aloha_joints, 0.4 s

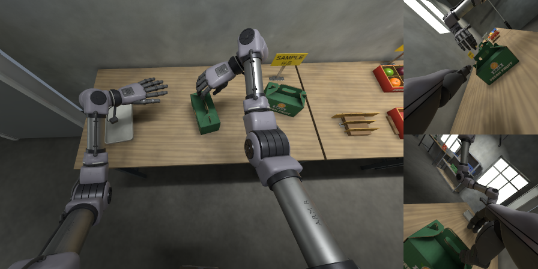R joints 60 -11 48 51 -110 -94, 608 -6 191, 2 32 -95, -47 84 27, 46, tips 15 17 124, 23 79 125, 5 79 125, -14 77 122, -34 78 110. L joints 24 21 90 67 -76 -61, 605 257 119, 33 -24 -91, -40 84 -36, 28, tips 55 -104 74, 30 -141 101, 5 -153 102, -20 -145 97, -44 -122 85. Torso joints 457. Base. Head 3 69. Camera 216 3 744, 36 2 -93, 5 -100 0
[0.428, 0.362, 1.575, 1.162, -1.326, -1.069, 0.29, 0.055, -0.104, 0.074, 0.030, -0.141, 0.101, 0.005, -0.153, 0.102, -0.020, -0.145, 0.097, -0.044, -0.122, 0.085, 1.040, -0.185, 0.834, 0.893, -1.922, -1.640, 0.48, 0.015, 0.017, 0.124, 0.023, 0.079, 0.125, 0.005, 0.079, 0.125, -0.014, 0.077, 0.122, -0.034, 0.078, 0.110, 0.457, 0.000, 0.000, 0.000, 0.051, 1.200]

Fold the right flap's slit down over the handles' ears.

[0.337, 0.419, 1.735, 1.175, -1.295, -0.958, 0.30, 0.056, -0.104, 0.074, 0.030, -0.143, 0.096, 0.005, -0.153, 0.103, -0.020, -0.145, 0.097, -0.044, -0.122, 0.086, 0.820, -0.045, 1.309, 1.144, -1.902, -1.291, 0.48, 0.015, 0.016, 0.124, 0.023, 0.078, 0.125, 0.005, 0.077, 0.125, -0.014, 0.078, 0.122, -0.034, 0.078, 0.110, 0.457, 0.000, 0.000, 0.000, 0.051, 1.200]
